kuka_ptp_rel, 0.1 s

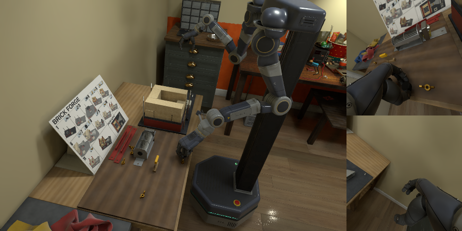R joints 69 28 -43 105 33 -87 -14, 460 -383 264, 0 0 -100, 100 0 0, 64, tips 15 7 125, 24 86 125, 6 86 125, -10 40 66, -21 39 59. L joints -6 -23 30 95 5 -38 10, 319 383 26, 0 0 -100, -85 -53 0, 22, tips 15 -28 125, 24 -66 126, 6 -65 125, -10 -40 66, -22 -39 60. Torso joints 741. Base. Camera 277 1178 832, 12 -80 -59, -98 -20 8

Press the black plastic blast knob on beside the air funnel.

R: GRIP(64.1)
L: GRIP(4.5)
L: SET_thumb({thumb_x 0.0, thumb_y -2.1, thumb_z -0.8})
L: SET_index({index_x -0.3, index_y 1.5, index_z -0.1})
L: SET_middle({middle_x -0.5, middle_y 1.1, middle_z -0.3})
